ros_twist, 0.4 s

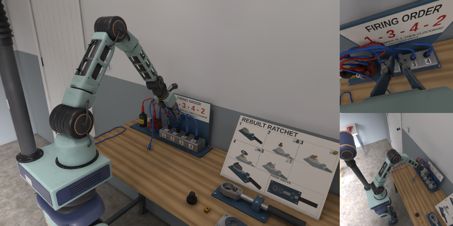R 664 51 180, 61 1 -79, 2 -100 0, 14. Base. Camera -338 -742 737, 70 59 -40, 65 -76 1

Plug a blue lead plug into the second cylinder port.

twist: {linear: {x: 0.019, y: -0.005, z: -0.069}, angular: {x: 0.00, y: -0.04, z: -0.01}}
gripper: {position: 0.000}
cmd_vel: {linear: {x: 0.000, y: 0.000}, angular: {z: 0.000}}
